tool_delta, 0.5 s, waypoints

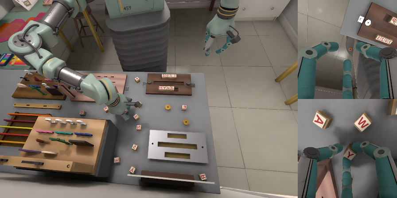R -156 615 283, 10 99 14, -61 17 -78, 24, tips 0 -19 145, 18 9 146, -18 9 146. L 240 439 481, 0 100 0, -71 0 -71, 39, tips 0 27 146, 24 -14 147, -24 -14 147. Base. Camera 640, -6 87 49, 100 7 0

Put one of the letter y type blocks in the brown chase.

R500501467500500500485t500500500i496499499m504499499 L500500500500500500501t500500500i500500500m500500500 B500500500
